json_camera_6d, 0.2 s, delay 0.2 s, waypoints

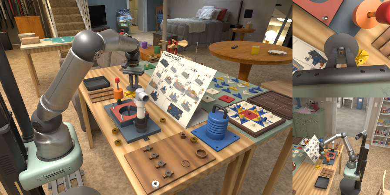R -69 -68 1047, 1 88 47, -93 -16 32, 20. Base. Camera 542, -1 -88 -47
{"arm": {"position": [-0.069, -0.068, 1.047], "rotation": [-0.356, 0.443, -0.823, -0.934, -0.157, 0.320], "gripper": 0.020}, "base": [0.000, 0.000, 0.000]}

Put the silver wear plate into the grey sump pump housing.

{"arm": {"position": [-0.069, -0.025, 0.954], "rotation": [-0.461, 0.419, -0.782, -0.887, -0.202, 0.415], "gripper": 0.000}, "base": [0.000, 0.000, 0.000]}
